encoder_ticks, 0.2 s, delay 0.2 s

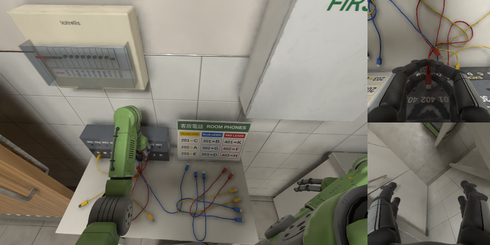R joints 66 -13 57 71 116 153 10, 242 -562 981, 0 0 -100, 77 64 0, 126, tips 18 -74 147, 18 74 147, -18 74 147, -18 -74 147. L joints -6 1 48 66 104 165 9, 508 151 989, -6 1 -100, 20 98 0, 0, tips 19 5 145, 18 -7 146, -18 -14 147, -18 13 147. Torso joints 812. Base. Camera 110 -10 1656, 66 -7 -75, -11 -99 0
2802,1900,2695,2854,3367,3788,2158,126,18,-74,147,18,74,147,-18,74,147,-18,-74,147,1977,2058,2590,2802,3236,3926,2156,0,19,5,145,18,-7,146,-18,-14,147,-18,13,147,812,0,0,2048

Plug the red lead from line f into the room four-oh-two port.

2803,1902,2685,2859,3374,3781,2163,126,18,-74,147,18,74,147,-18,74,147,-18,-74,147,1972,2091,2614,2707,3266,3890,2203,0,19,3,144,18,-3,145,-18,-7,144,-18,7,144,815,0,0,2048
